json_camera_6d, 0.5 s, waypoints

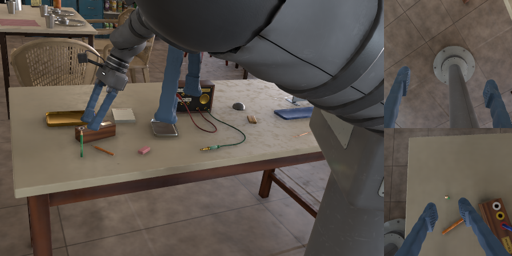R -286 -19 1011, -45 88 15, -56 -40 72, 37. L -19 -45 596, -11 90 42, 29 -37 88, 124. Camera 545, 11 -90 -42
{"right": {"position": [-0.286, -0.019, 1.011], "rotation": [-0.697, -0.243, -0.675, -0.560, -0.404, 0.723], "gripper": 0.037}, "left": {"position": [-0.019, -0.045, 0.596], "rotation": [-0.950, -0.220, 0.219, 0.290, -0.374, 0.881], "gripper": 0.124}}

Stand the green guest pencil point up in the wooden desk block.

{"right": {"position": [-0.313, 0.031, 1.016], "rotation": [-0.691, -0.250, -0.678, -0.561, -0.404, 0.722], "gripper": 0.037}, "left": {"position": [-0.019, -0.045, 0.596], "rotation": [-0.950, -0.220, 0.219, 0.290, -0.374, 0.881], "gripper": 0.124}}
